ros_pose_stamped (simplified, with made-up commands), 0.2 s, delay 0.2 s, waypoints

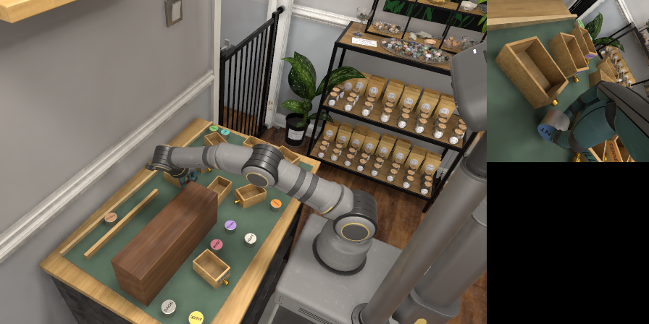R 580 -37 56, -13 7 -99, -3 -100 -7, 11, tips 12 23 104, 12 56 105, 6 37 56. Base. Camera 97 646 939, 29 -68 -68, -89 -45 7
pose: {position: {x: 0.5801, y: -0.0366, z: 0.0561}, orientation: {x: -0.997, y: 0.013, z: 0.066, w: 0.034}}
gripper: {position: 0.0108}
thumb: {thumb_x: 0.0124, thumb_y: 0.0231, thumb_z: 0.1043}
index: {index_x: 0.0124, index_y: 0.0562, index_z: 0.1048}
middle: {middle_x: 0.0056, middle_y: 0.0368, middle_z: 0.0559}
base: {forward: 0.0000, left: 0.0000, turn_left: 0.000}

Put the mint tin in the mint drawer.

pose: {position: {x: 0.5821, y: -0.0193, z: 0.0558}, orientation: {x: -0.980, y: 0.060, z: 0.047, w: 0.182}}
gripper: {position: 0.0000}
thumb: {thumb_x: 0.0136, thumb_y: 0.0388, thumb_z: 0.0995}
index: {index_x: 0.0147, index_y: 0.0407, index_z: 0.1000}
middle: {middle_x: 0.0056, middle_y: 0.0368, middle_z: 0.0531}
base: {forward: 0.0000, left: -0.0001, turn_left: 0.000}
